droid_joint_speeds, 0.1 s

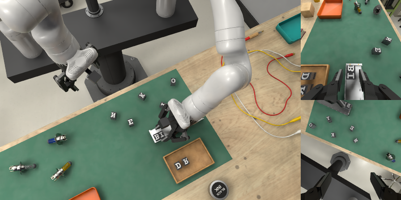R joints 18 18 -14 84 0 75 0, 448 -101 1057, 2 9 -100, 51 -86 -7, 85. L joints 3 47 -9 71 -34 57 93, 659 77 914, 7 -58 -81, -99 -11 0, 39. Camera 810 -30 1717, -32 12 -94, 35 94 0

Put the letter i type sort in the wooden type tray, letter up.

[0.00, 0.00, 0.00, 0.00, 0.00, 0.00, 0.00, 0.00, -0.01, 0.04, -0.02, 0.05, -0.01, -0.08, 0.05, 0.55]
